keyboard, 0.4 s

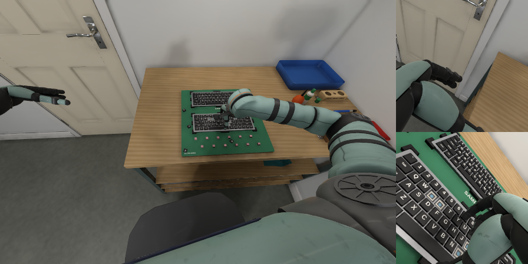R 132 496 377, 1 99 -12, -8 12 99, 47, tips 13 -1 103, 13 80 103, 6 37 62. L -338 257 260, 68 57 46, 70 -33 -63, 81, tips 13 10 103, 18 -89 104, 3 -89 105. Camera 1359, 3 84 54, 100 -3 0

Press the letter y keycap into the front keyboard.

R> f14 s6
